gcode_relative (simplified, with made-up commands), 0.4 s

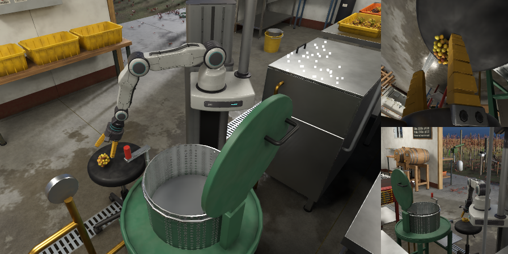R 174 -547 661, 9 -42 -90, -2 90 -43, 89. Camera 1229 -108 1598, -80 0 -60, 1 100 -1

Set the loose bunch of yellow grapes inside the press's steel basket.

G91 G1 X2.6 Y-8.7 Z-17.4 A0.0 B-0.4 C-1.1 S88.6
